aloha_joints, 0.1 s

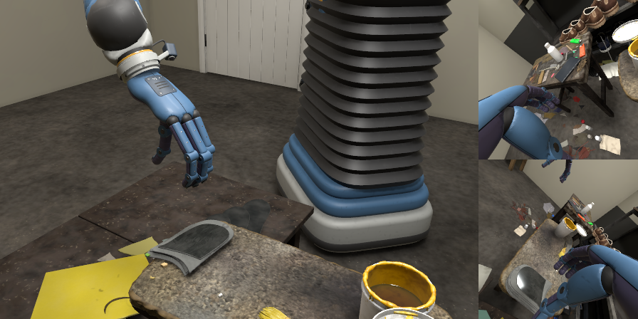R joints 18 74 -21 91 97 -47 -41, 644 -654 138, 1 0 -100, 80 60 0, 85, tips 15 -8 141, 23 91 142, 6 91 142, -10 92 138. L joints 65 6 -64 76 20 -80 59, 854 -144 178, 0 0 -100, -100 0 0, 116, tips 15 27 139, 23 -111 142, 6 -111 142, -11 -112 137. Torso joints 226. Camera 1261 -685 458, -87 19 -45, 21 98 1
[1.132, 0.104, -1.118, 1.334, 0.342, -1.397, 1.033, 1.00, 0.015, 0.027, 0.139, 0.023, -0.111, 0.142, 0.006, -0.111, 0.142, -0.011, -0.112, 0.137, 0.308, 1.287, -0.375, 1.589, 1.693, -0.821, -0.721, 0.73, 0.015, -0.008, 0.141, 0.023, 0.091, 0.142, 0.006, 0.091, 0.142, -0.010, 0.092, 0.138, 0.226]

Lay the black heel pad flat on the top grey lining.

[1.131, 0.105, -1.118, 1.336, 0.342, -1.398, 1.034, 1.00, 0.015, 0.027, 0.139, 0.023, -0.111, 0.142, 0.006, -0.111, 0.142, -0.011, -0.112, 0.137, 0.308, 1.287, -0.375, 1.590, 1.692, -0.821, -0.721, 0.73, 0.015, -0.008, 0.141, 0.023, 0.091, 0.142, 0.006, 0.091, 0.142, -0.010, 0.092, 0.138, 0.226]
